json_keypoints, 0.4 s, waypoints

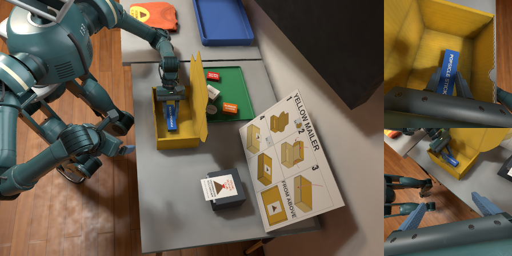R 429 -192 231, 1 57 -82, 100 0 1, 110. L 470 94 32, 34 -46 -82, -81 -59 0, 34. Base. Camera 767 -522 1060, -16 50 -85, 87 48 12
{"right": {"points": [427.4, -260.0, 329.5, 363.7, -191.4, 230.3, 493.7, -191.9, 231.5]}, "left": {"points": [429.1, 148.7, 130.2, 448.3, 77.8, 31.6, 491.5, 109.6, 31.8]}, "base": [0.0, 0.0, 0.000]}

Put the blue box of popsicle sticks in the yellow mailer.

{"right": {"points": [427.3, -259.9, 329.5, 363.6, -191.3, 230.2, 493.6, -191.9, 231.5]}, "left": {"points": [428.9, 149.6, 123.1, 442.2, 74.4, 24.4, 497.4, 115.1, 24.7]}}
